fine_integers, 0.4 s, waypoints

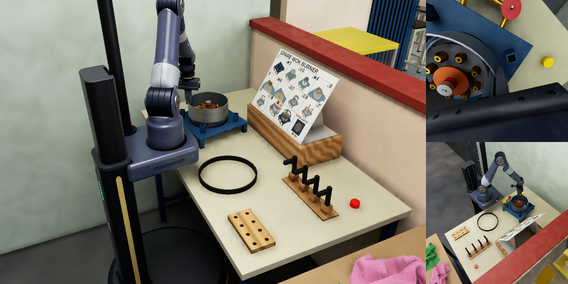R 304 320 144, -1 0 -100, -76 65 1, 1. Base. Camera -369 -1248 965, 39 76 -53, 88 -47 -2
30444,32026,14377,13130,-28432,-51,143,0,0,0

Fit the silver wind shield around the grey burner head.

30362,31663,12472,13218,-28584,321,0,10,-2,0
